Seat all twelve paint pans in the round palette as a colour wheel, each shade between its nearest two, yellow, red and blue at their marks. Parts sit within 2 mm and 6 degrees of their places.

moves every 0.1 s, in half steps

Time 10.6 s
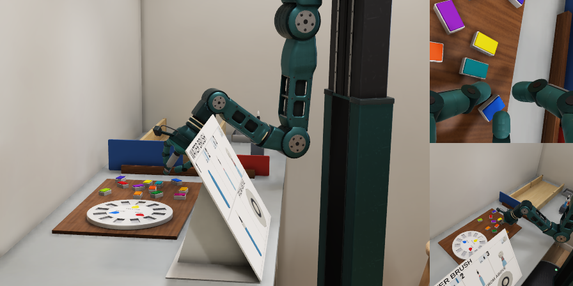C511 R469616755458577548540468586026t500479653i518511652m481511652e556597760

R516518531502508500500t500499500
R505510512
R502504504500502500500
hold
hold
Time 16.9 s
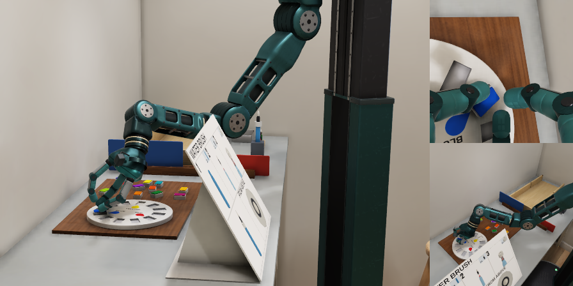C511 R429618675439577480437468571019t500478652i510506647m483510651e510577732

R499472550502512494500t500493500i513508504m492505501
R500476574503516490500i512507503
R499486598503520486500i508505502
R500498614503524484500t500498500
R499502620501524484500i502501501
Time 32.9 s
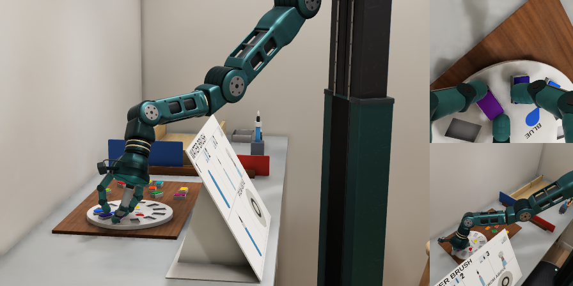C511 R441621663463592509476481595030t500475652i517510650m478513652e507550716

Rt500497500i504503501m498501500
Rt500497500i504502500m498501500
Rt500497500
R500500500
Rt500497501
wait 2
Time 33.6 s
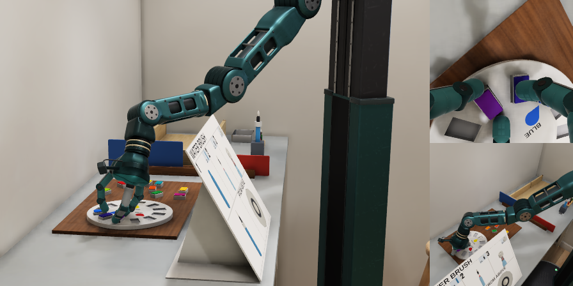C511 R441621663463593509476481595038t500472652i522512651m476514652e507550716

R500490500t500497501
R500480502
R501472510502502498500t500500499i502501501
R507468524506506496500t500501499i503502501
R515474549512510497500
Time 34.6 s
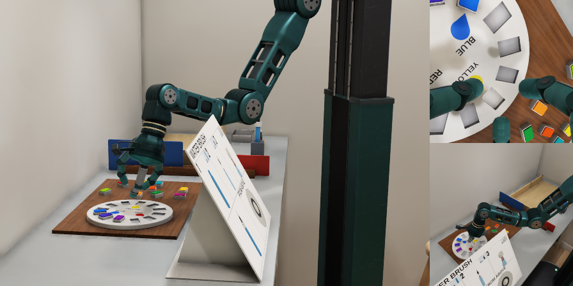C511 R450613695466589532497465594042t500471652i525514652m474515652e519567731

R537500622507524520500
R538506618505522526500
R534516604502520530500
R529524588500518528500
R519524561501512522500
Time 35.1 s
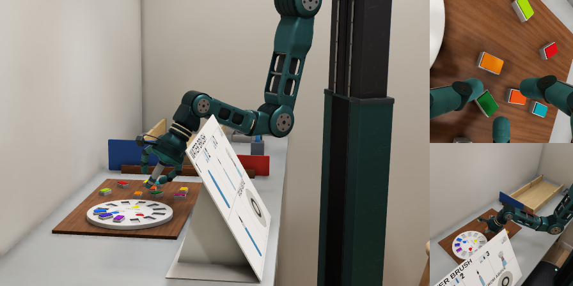C511 R459616724453579540523467592042t500471652i525515652m474515652e542580750

R510520533501506514500
R503512512
R500504504502502502500
hold
R500502500500500500500
hold
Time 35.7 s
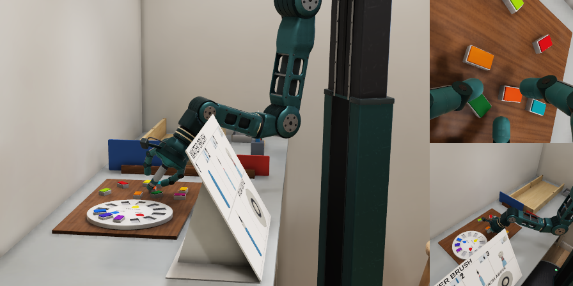C511 R459618726450576541526468591042t500471652i525515652m474515652e547581753

R502502500
R500510498
R500520498
R500522500
R502520500t500502500i499499500m502499500
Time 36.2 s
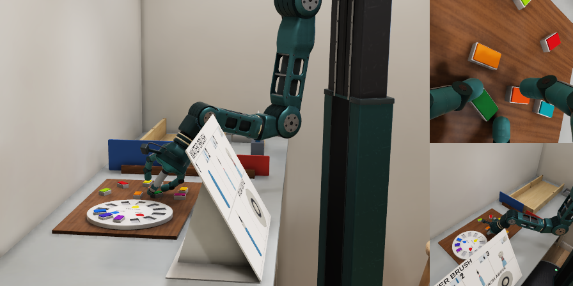C511 R459622726450576541526468591042t500471652i525515652m474515652e547581754

R500512500t500504500i497498500m504498500
R500508500
Rt500503500m503498500
Rt500501500m502499499
Rt500504499i496498499m506497498
Rt500507497i492495496m510494495
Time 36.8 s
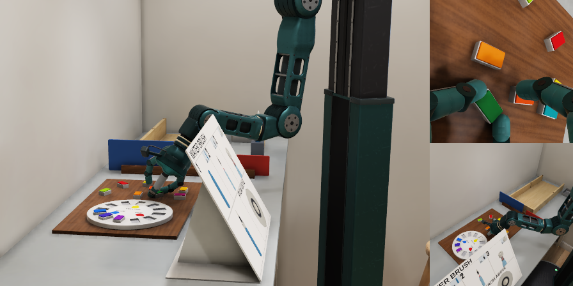C511 R459623726450576541526468591034t500475652i521512651m478513652e548581754

Rt500508497i491495496m511494495
Rt500509497i493496497m511493496
R500490500t500505499i499500501m507496498
R498478500500498500500t500503499i504502502m504497499
R494472496500492500500
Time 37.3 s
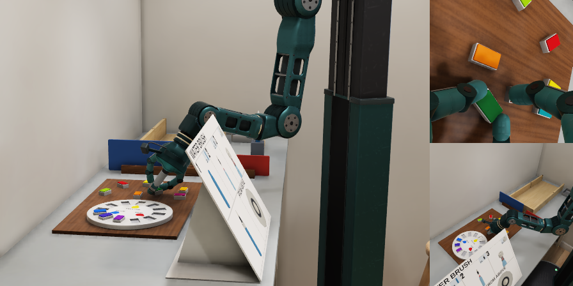C511 R459620726450576541525468591029t500475652i516509650m478513652e548581754

R493470490500486500500
R485470481500474500500i502501501
R476470471500460500500
R468480460500446500500m505497498
R460490456500438500500t500505498i498499499m506496497
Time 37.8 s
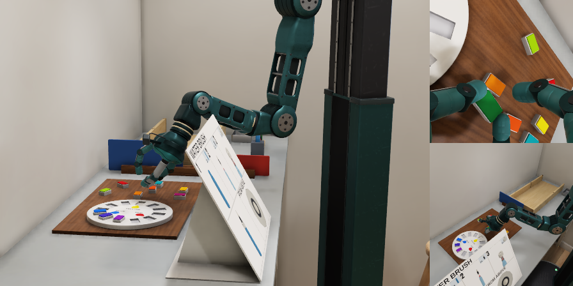C511 R453614718439576520490468594031t500475652i518511651m478513652e544580753

R458498454500434500500t500506498i497498499m507495497
R458498454500432500500t500507498m509495497
R458500454500432500500t500508497i496498498m509494496
R458500454500434500500t500509497i496498498m510494496
R457498452500434498500t500508497
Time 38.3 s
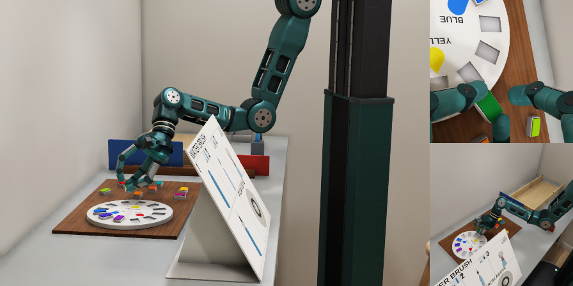C511 R442614703439576480437467570027t500476652i514508648m479512652e529577750

R456500454500434498500i499500500
R460508458500440500500t500507497m509494496
R468516464500448500500t500506498i502501501m508495497
R477516475500464500500
R487512483500478500500i502501501m507495497
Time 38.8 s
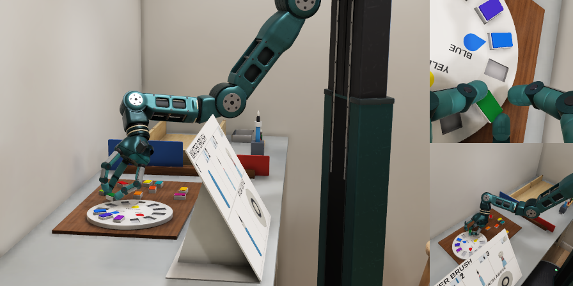C511 R433617693454577455412468535027t500475652i514508649m478512652e508565745

R494506492500490500500t500505498i503502501m506496497
Rt500503499i505503502m503498499
hold
hold
R502506500500498500500i501500500m505497498
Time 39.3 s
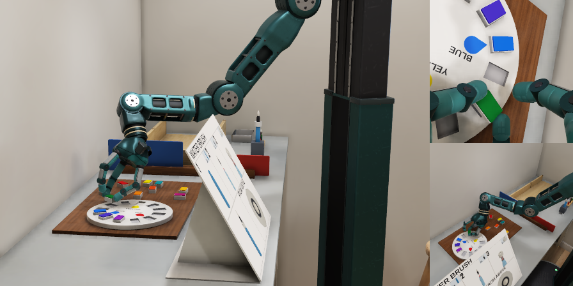C511 R433617692455576453411468532032t500475652i519511651m478513653e506563744

R502510498500496500500
R500510498
R500510500
R500510500
R500508500t500503499m504498499
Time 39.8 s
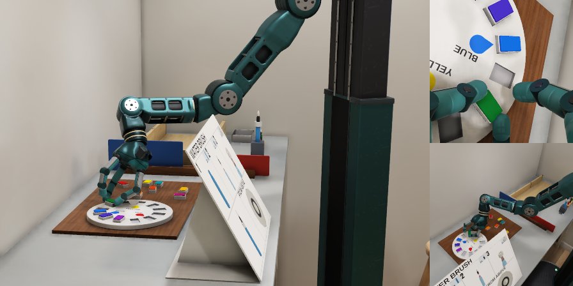C511 R433620692456576453411468531031t500475652i519511651m478513652e506563744

R500504500t500501500m501499500
Rt500499500m499500500
Rt500498500i501501500m499501500
Rt500498500i502501500m498501500
Rt500497500i503502500m498501500
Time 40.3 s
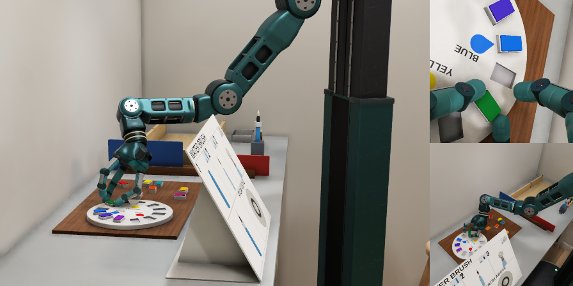C511 R433620692456576453411468531035t500473652i520511651m476514653e506563744

Rt500498500
hold
Rt500499500
hold
Rt500499500
hold
Rt500499500
hold
R500494500t500499500e500492500
R500482500e500480500
R500468500i501501501e498466500
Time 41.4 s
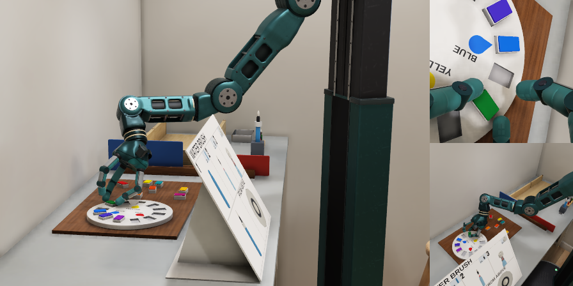C511 R433619692456577453410468531039t500471652i522513651m475515653e506561744

R500456500i502501501e500460500
R500446500i503502501e500458500
R502448500i502501501e500458500
R502454500i502501501e500456500
R500458500e498456500
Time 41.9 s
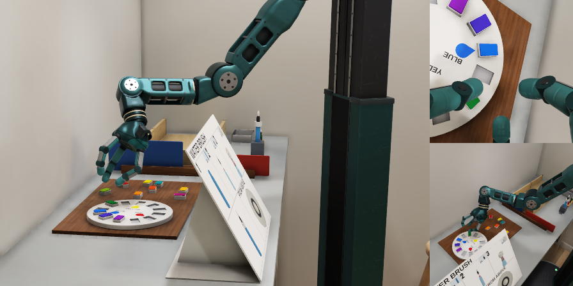C511 R434605692456577453410468531041t500471652i525514652m475515653e506549744

R500460500e498456500
R500456500e498456500
R500456500e498456500
R500456500e498458500
R500458500e498458500
